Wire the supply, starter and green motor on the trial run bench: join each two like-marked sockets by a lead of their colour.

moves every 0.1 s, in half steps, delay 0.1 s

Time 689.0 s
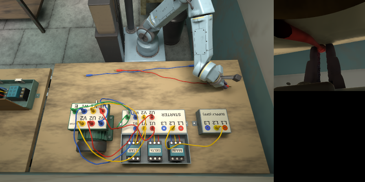C566 R606692339574567489514500599010e551610408

Re537514517
Re538516518
R502500501e541518517
Re544520517
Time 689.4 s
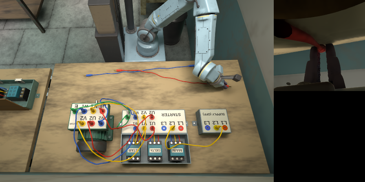C566 R606692339574567489514500599010e559612412

Re544522517
Re543526514
Re543526514
R500496500501498503500e529518510
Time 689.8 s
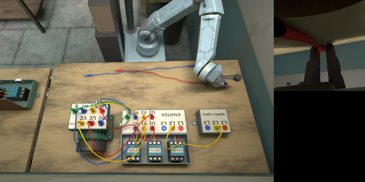C566 R606692339574567489514500599010e568617415

R500490500501496506500e510506507
R500478500501490510500
R501468503501484517500
R499458502502482523500
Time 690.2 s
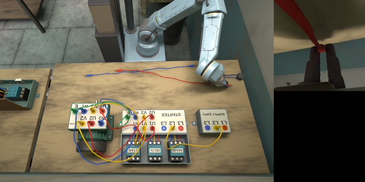C566 R606688339570571494509500600010e571619417

R497452501502478526500
R497446498499476528500
R495444497499476528500
R496444495499476528500
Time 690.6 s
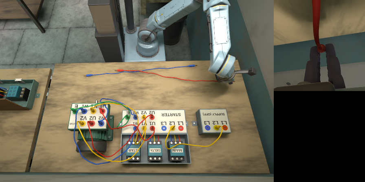C566 R606677340555584504492500600010e568617416

R497444491496476528500
R494446487493476529500
R494450484494476527500
R491452477492476526500
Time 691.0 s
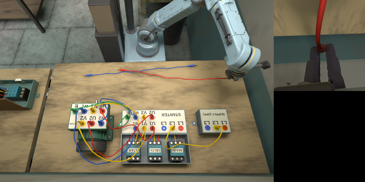C566 R604665337534594509474500596010e567617412

R492452473490476527500
R489456469490476527500
R488462463490476527500
R487468458488476526500
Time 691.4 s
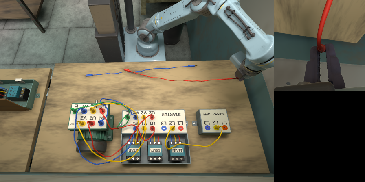C566 R602655331513599506456500590010e567620403

R488474453486476524500
R487478451486476522500
R486482448483476522500
R485486447483476522500
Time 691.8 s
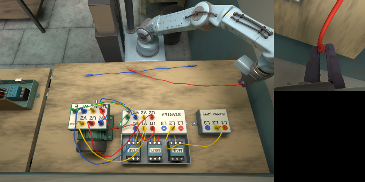C566 R599649321495600497441500580010e566628391

R486488445481476521500
R486490445480476520500
R488492449481476518500e482552436
R486494448481476518500e482544450
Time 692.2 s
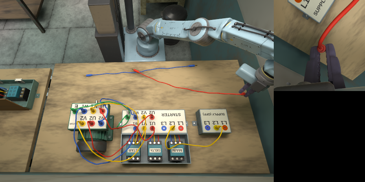C566 R596647309482596480427500568010e565637378

R485494447479476517500e494518480
R489490452478478515500e502498504
R488492453482482512500e506478528
R489496462483484511500e507460540
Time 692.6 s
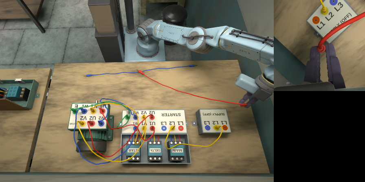C566 R593646298475589462416500554010e563643372

R491504466482484510500
R492514468482484510500
R493520471482482510500
R495538475483482508500
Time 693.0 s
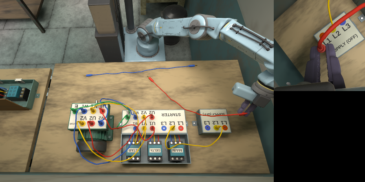C566 R590647290474582448410499544010e564634381

R494556480482484505500
R497566486486488503500
R498566492493494503500
R498560496497498501500
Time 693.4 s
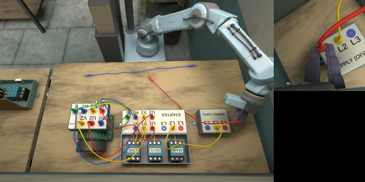C566 R589659286477574437406500534010e565627390

R498548499
R500534500
R500524500
R500514500
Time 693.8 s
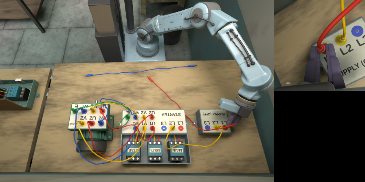C566 R589669285477574436406500534010e566627391

R500508500
hold
hold
hold
R499502502
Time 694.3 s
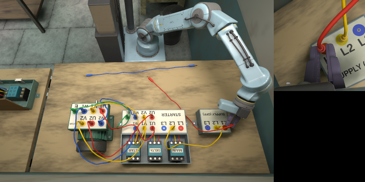C566 R589670285477574437406500534010e567628391

R499504502
R499506502
R499510502
R499512502
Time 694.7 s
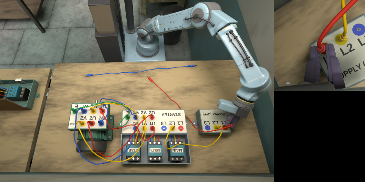C566 R589671285477574437406500534010e567627392

R500512500
R500510500
R500510500
hold
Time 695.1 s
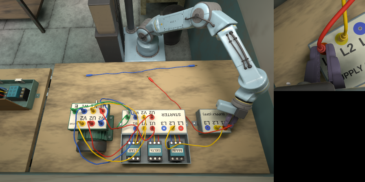C566 R589673285477574436406500534010e567628392

hold
hold
R500510500
R500516500
R500524500
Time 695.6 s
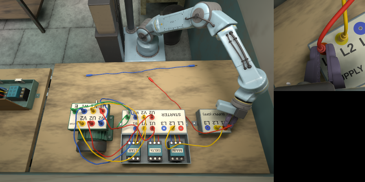C566 R589674285477573436406500534010e567628392

R500526500
R500528500
R500530500
hold
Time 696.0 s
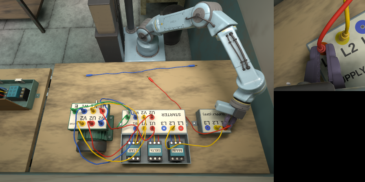C566 R589676285477573435406500533010e568628392

hold
R500516500
R500510500
R500504500
R500498500
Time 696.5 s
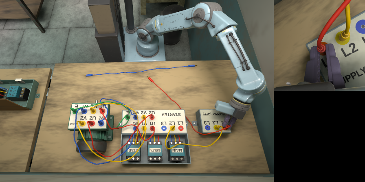C566 R589676285477573435406500534010e568628392

hold
hold
R501498503500500500510
R501498503500500500507
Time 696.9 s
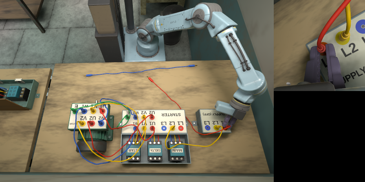C566 R589676285477574437406500534010e568628392

hold
hold
hold
R500496500
R501494503
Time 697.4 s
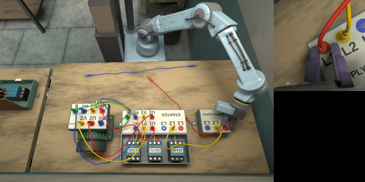C566 R589676285477574437406500534017e568628392

R504486508
R508476517
R509464530503498499500
R505460539506496499500
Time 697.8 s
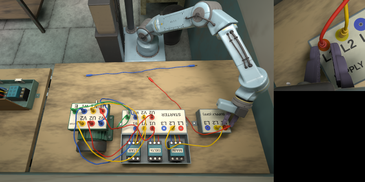C566 R590673287477574436406500534017e567627393

R495458547512492496500
R485464555519486493500
R470474557523484494500
R462484554528482494500
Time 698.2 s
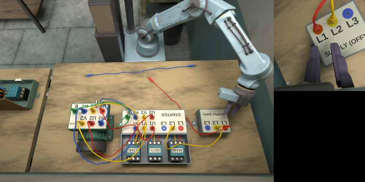C566 R589664298484580442404500527017e561618400

R455492550530480494500
R448494547529478495500
R446500546531478496500
R444502545533480498500
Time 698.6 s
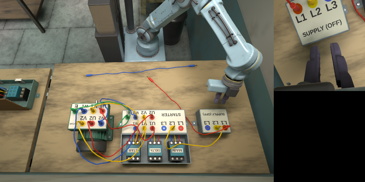C566 R580662309495591458401500512017e547609404

R445504540532480499500
R442506541531480501500
R441508538531480501500
R441508538531480504500
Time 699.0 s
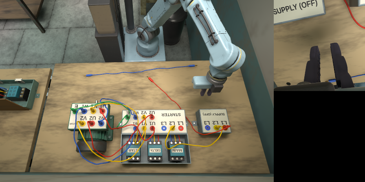C566 R567662318500598480400500497017e538606404

R441510538531480504500
R441512538530478505500
R440512537530478505500
R443512536529480507500
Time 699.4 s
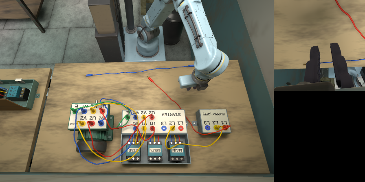C566 R554664327499600503402500481017e532605403

R443514536529480510500
R443518536531478511500
R443520536528478511500
R443520536528480511500
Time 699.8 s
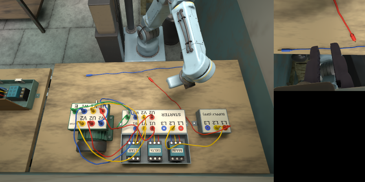C566 R541667335491596525406500465017e530605401

R445522536527480513500
R446528534528480516500
R452528533526480515500
R456530531527478518500
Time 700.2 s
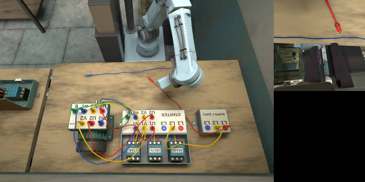C566 R529672343477588541413500451017e529606399

R461528527527478518500
R470526521522480517500
R476524515519482515500
R484522513516486513500
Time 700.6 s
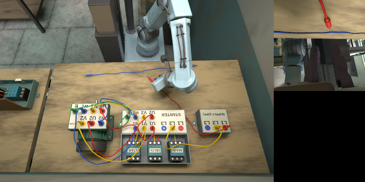C566 R520679349459575552422500438017e531608396

R489516509511492509500
R494508506506494506500
hold
hold
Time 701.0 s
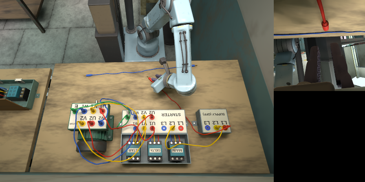C566 R517682351450567554427500432017e533609394

R498500499
hold
R500502500500500500503
R496508502500502500500
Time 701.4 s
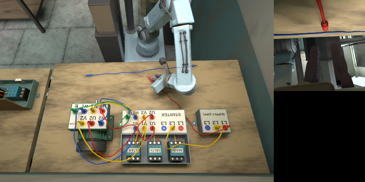C566 R517682351449567554427500432017e533609394

R488518507
R480526508500502500500
R479532510500502500500
R486530507
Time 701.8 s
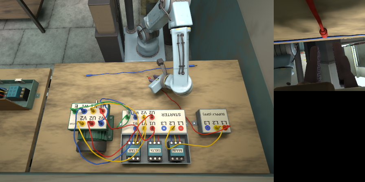C566 R514687352450567555426500433020e533610393

R495524504
R498518499
R500512500
R500506500
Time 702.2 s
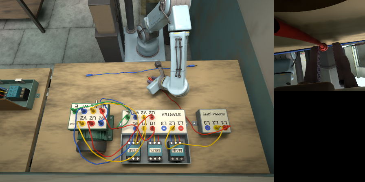C566 R513692353450567555426500433020e533611391

hold
hold
R500502500500500500480
hold
hold
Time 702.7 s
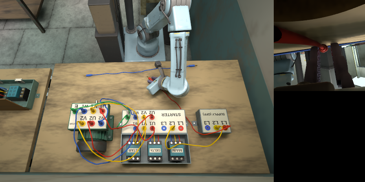C566 R513692353450567555426500433012e533611391

hold
hold
hold
hold
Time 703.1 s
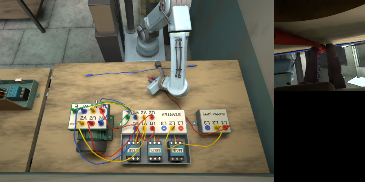C566 R513692353450567555426500433010e533611391

hold
R501494498497502498500
R501482496493504493500
R501460491488508490500
R503442485483512486500
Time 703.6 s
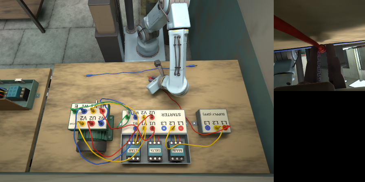C566 R513689352454570554424500435010e532610392

R505422477478514483500
R507412471474516481500
R508406462472518481500
R508410455473518482500
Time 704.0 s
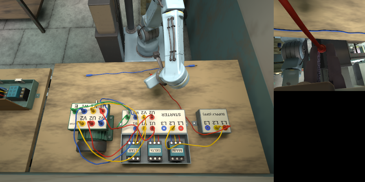C566 R514671346470584544417500444010e526605401

R510414449473518482500
R511416443470518483500
R512422434469516485500
R514430428471516486500
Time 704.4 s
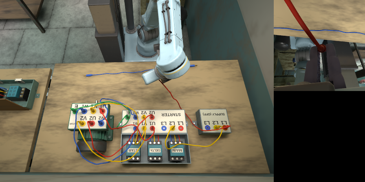C566 R517652334486595527410500456010e522603402

R516436422470518487500
R517442416469518489500
R521450411469518489500
R523460407468518491500
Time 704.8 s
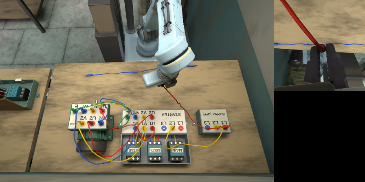C566 R520638317498600506405500468010e522607394

R531472406468516491500
R538484403465516491500
R544506407465518491500
R551522416466518494500
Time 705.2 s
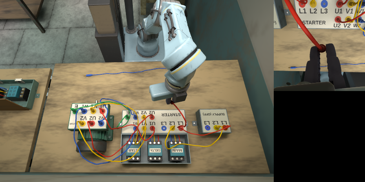C566 R527632297503598481402500480010e524615382

R552542431469516496500
R546554449472514496500
R539558463471514497500
R531566478472514499500
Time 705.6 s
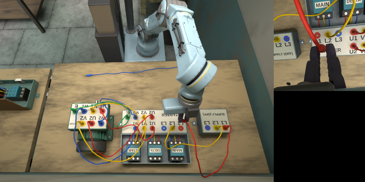C566 R538641283503591460400500492010e529616382

R525570490474514500500
R516574501474514500500
R512578510474512500500
R506570516477510502500
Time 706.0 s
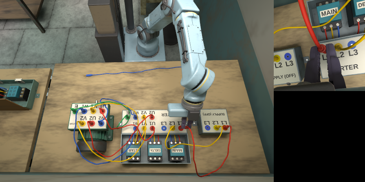C566 R542656282499581442400500502010e535611391

R502560516483508501500
R501544513490506501500
R500532507
R501520503
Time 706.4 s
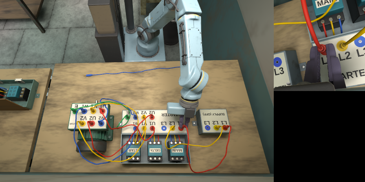C566 R543668285495574433400500508010e539609397

R499512502500500500500
hold
hold
R500500500
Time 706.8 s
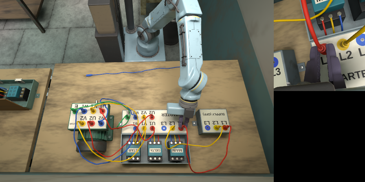C566 R543670285495574433400500508010e539609397

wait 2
R500502500
R500504500
R502506501
R501508503
R499510502
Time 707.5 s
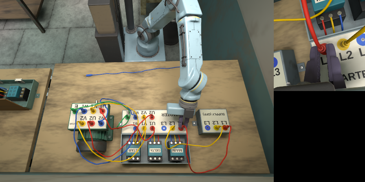C566 R543671285495574433400500508010e539610397

R500512500
R500510500
R500508500
hold
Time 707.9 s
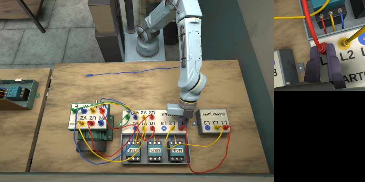C566 R543673285495574433400500508010e540610397

R500506500
hold
hold
R500510500
R500514500
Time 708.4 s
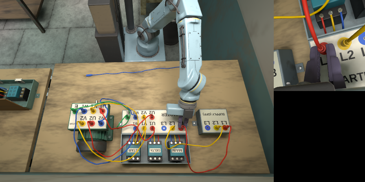C566 R543673285495574433400500508010e540610397

R500520500
R500524500
R500526500
R500524500
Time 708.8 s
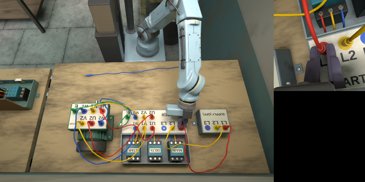C566 R543676285495573432400500508010e540610396

hold
hold
R500516500
R500510500
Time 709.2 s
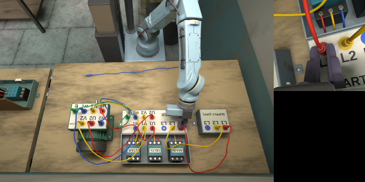C566 R543676285495573432400500508010e540610396

R500504500
R500500500
R500498500
hold
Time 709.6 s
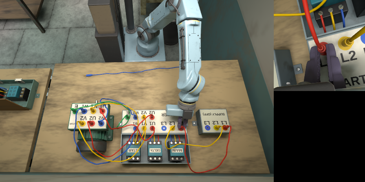C566 R543676285495574433400500508010e540610396

hold
hold
R502498501500500500510
R502498501500500500507
hold
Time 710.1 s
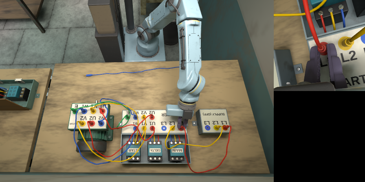C566 R543676285495574433400500508016e540610396

hold
hold
R499498502
R501494503
R503486509
